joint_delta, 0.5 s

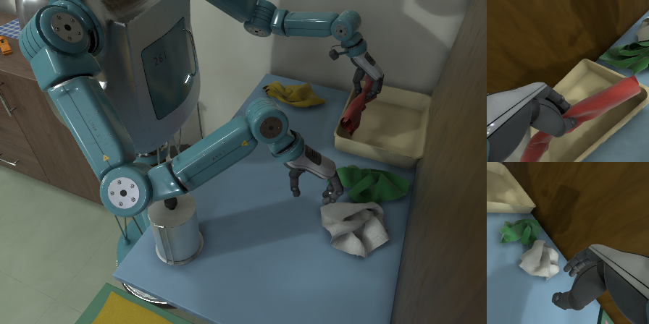R joints 42 25 -34 102 27 -84 25, 544 -166 972, 0 -1 -100, 98 21 0, 47, tips 15 16 124, 21 78 125, 4 78 125. L joints 42 34 -25 79 37 -70 11, 588 330 920, -6 0 -100, -100 7 6, 0, tips 16 -42 122, 22 -56 125, 4 -56 124. Torso joints 368. Base. Camera 602 -713 1582, -26 67 -70, 93 37 0

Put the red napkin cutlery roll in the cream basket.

R500500500500500500500501t500500500i500500500m500500500 L537469483410499516467500t501488495i499509497m500502499 B500500500
